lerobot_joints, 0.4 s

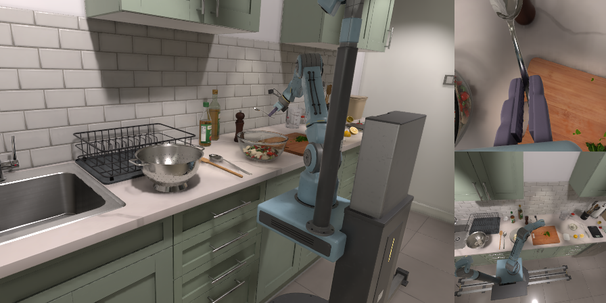R joints 35 31 -13 88 34 72 59, 560 -318 1087, 57 30 -76, 47 -88 1, 7. Torso joints 514. Base. Camera -441 999 1351, 68 -67 -29, -69 -72 5
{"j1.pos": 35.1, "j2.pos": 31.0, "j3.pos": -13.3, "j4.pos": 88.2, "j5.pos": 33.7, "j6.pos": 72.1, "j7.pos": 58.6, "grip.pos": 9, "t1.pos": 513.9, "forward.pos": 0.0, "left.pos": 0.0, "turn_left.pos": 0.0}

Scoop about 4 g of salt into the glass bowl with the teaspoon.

{"j1.pos": 35.2, "j2.pos": 31.0, "j3.pos": -13.3, "j4.pos": 88.2, "j5.pos": 33.7, "j6.pos": 72.1, "j7.pos": 58.6, "grip.pos": 0, "t1.pos": 513.9, "forward.pos": 0.0, "left.pos": 110.6, "turn_left.pos": 0.0}
